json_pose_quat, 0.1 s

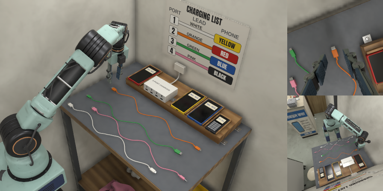R 595 192 930, 2 17 -98, 99 -12 0, 40. Base. Camera -196 -740 1843, 56 52 -65, 69 -72 2
{"arm": {"position": [0.595, 0.192, 0.930], "rotation": [0.060, -0.745, -0.662, -0.064], "gripper": 0.040}, "base": [0.000, 0.000, 0.000]}

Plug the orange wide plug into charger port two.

{"arm": {"position": [0.594, 0.189, 0.919], "rotation": [0.061, -0.733, -0.675, -0.067], "gripper": 0.027}}
